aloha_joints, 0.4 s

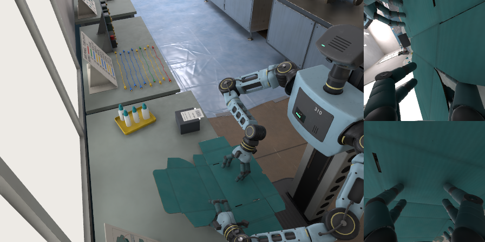R joints 62 35 -90 125 -147 82 165, 414 -36 807, 48 14 -87, -29 96 -1, 75, tips 18 -46 131, 19 45 131, -19 45 132, -19 -46 131. L joints 57 37 -71 56 -36 65 60, 574 110 840, 7 -94 -34, 35 34 -87, 34, tips 18 28 130, 19 -22 129, -19 -22 129, -19 26 130. Torso joints 636. Base. Camera 805 597 1820, -19 -71 -68, -95 31 -6
[1.001, 0.643, -1.235, 0.981, -0.629, 1.127, 1.048, 0.30, 0.018, 0.028, 0.130, 0.019, -0.022, 0.129, -0.019, -0.022, 0.129, -0.019, 0.026, 0.130, 1.082, 0.616, -1.567, 2.186, -2.559, 1.433, 2.883, 0.67, 0.018, -0.046, 0.131, 0.019, 0.045, 0.131, -0.019, 0.045, 0.132, -0.019, -0.046, 0.131, 0.636, 0.000, 0.000, 0.000]

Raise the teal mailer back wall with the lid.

[0.818, 0.752, -1.027, 1.208, -0.617, 1.209, 0.264, 0.00, 0.018, 0.004, 0.124, 0.019, 0.004, 0.120, -0.019, 0.004, 0.119, -0.019, -0.002, 0.121, 1.062, 0.621, -1.583, 2.160, -2.585, 1.392, 2.879, 0.67, 0.019, -0.045, 0.132, 0.019, 0.046, 0.130, -0.019, 0.045, 0.132, -0.019, -0.046, 0.132, 0.635, 0.000, 0.000, 0.000]
